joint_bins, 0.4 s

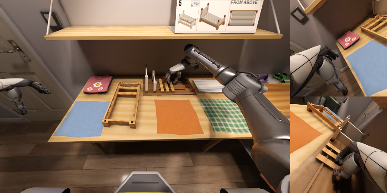R joints 70 42 -49 60 106 -82 -63, 753 -209 829, 0 1 -100, -2 100 1, 23, tips 15 31 134, 25 70 135, 6 70 136, -12 71 132. L joints -13 74 38 137 76 -88 33, 432 496 960, 0 0 -100, -100 0 0, 104, tips 9 10 133, 25 -112 135, 6 -113 135, -11 -113 131. Torso joints 586. Base. Head 0 45. Camera 136 2 1287, 70 0 -71, 0 -100 0

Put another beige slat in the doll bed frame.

128 127 128 126 128 128 127 58 128 128 128 128 128 128 128 128 128 128 128 128 128 128 128 128 128 128 128 255 128 128 128 128 128 128 128 128 128 128 128 128 128 128 128 128 128 128
